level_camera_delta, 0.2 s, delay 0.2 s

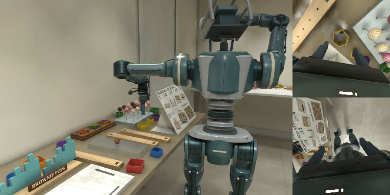R 458 25 1387, 0 100 0, 96 0 -27, 110. L -31 406 1433, -2 100 0, -10 -1 100, 78. Base. Camera 527, 0 21 98, 100 2 0

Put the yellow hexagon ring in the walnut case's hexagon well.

R500500500 L505556498500501499500 B500500500
